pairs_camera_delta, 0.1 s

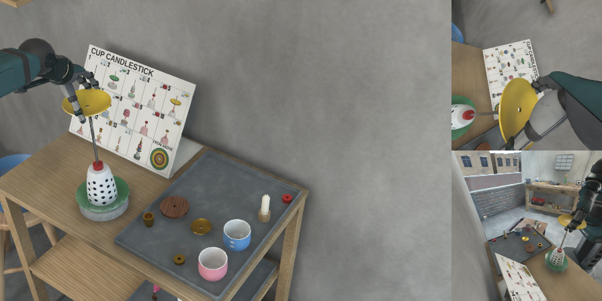R -342 -118 1327, 32 72 62, 0 -65 76, 96, tips 16 -18 120, 21 110 121, 4 108 125. Base. Camera 1121, 3 -77 -64

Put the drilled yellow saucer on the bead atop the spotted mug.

position x=+1 y=+3 z=+2 rotation rx=-0.5 ry=+0.1 rz=-0.1 thumb thumb_x=-1 thumb_y=+12 thumb_z=+3 index index_x=-1 index_y=-12 index_z=+3 middle middle_x=+1 middle_y=-8 middle_z=+1 | base forward=+0 left=+0 turn_left=+0.0
